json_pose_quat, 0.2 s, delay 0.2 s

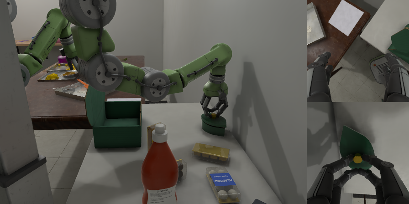R 533 -423 72, 15 7 -99, -57 82 -3, 16, tips 18 -16 146, 18 16 146, -18 6 142, -18 -5 143. L 430 195 208, 34 0 -94, -43 -89 -16, 126, tips 18 74 147, 18 -74 147, -18 -74 147, -18 74 147. Base. Camera -399 -627 473, 83 43 -36, 46 -89 -1
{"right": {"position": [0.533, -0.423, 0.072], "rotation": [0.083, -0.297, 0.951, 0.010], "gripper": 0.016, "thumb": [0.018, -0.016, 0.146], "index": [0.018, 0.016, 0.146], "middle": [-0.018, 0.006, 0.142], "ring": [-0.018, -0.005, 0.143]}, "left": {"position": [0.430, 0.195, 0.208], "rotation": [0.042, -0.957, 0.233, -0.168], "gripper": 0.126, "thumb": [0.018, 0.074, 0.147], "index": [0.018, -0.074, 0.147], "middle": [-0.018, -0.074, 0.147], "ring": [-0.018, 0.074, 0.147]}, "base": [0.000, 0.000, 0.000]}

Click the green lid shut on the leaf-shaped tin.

{"right": {"position": [0.533, -0.424, 0.057], "gripper": 0.001, "thumb": [0.018, 0.000, 0.139], "index": [0.018, -0.007, 0.136], "middle": [-0.018, -0.006, 0.136], "ring": [-0.018, 0.007, 0.137]}}
